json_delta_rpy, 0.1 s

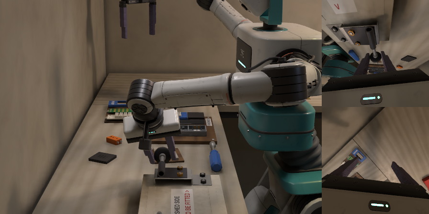R 450 -520 268, 0 0 -100, -78 -63 0, 128. L 402 265 66, -20 -59 -78, 98 -9 -19, 44. Base. Camera 471 1493 560, -5 -96 -28, -100 5 0

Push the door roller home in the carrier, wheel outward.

{"left": {"position": {"x": -0.2, "y": 2.2, "z": -0.3}, "grip": 0.26}}
